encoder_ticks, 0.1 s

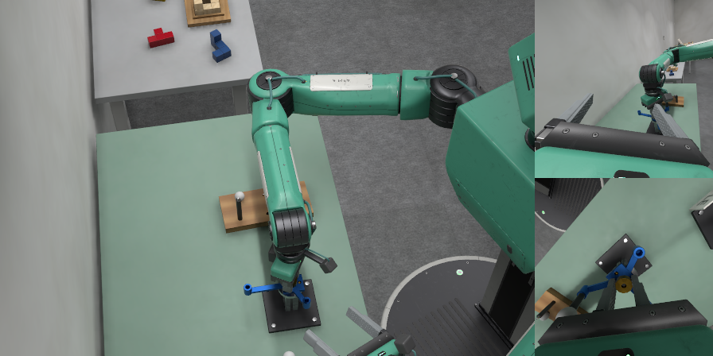R joints 85 38 -85 107 -93 93 -59, 553 -139 902, 0 0 -100, 79 61 0, 28. L joints 43 8 0 108 84 -85 126, 604 94 1138, 24 -97 -7, -88 -18 -43, 110. Torso joints 560. Camera 1011 638 2488, -28 -53 -80, -87 50 -3
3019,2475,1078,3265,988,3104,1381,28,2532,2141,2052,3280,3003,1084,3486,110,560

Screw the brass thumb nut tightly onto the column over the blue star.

3021,2476,1078,3266,991,3105,1688,0,2534,2141,2052,3280,3003,1083,3488,110,559
